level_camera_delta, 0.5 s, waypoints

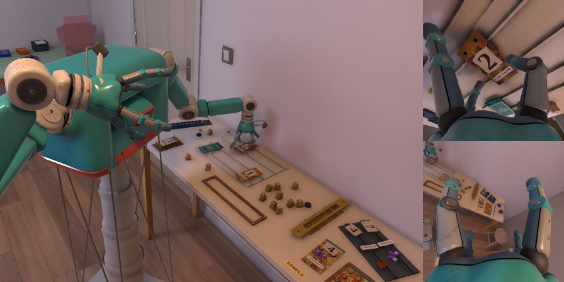R -101 278 609, 82 34 46, 44 15 -89, 126, tips 0 -73 123, 72 0 123, 0 72 123, -72 0 123. L 207 855 1477, 0 100 -1, 63 -1 -77, 60, tips 0 37 123, 93 0 111, 0 -37 123, -92 0 112. Base. Camera 898, 2 50 87, 100 -5 0

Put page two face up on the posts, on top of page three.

R500500500 L500521500499500500501t500500500i502500498m500499500r497500497 B500500500
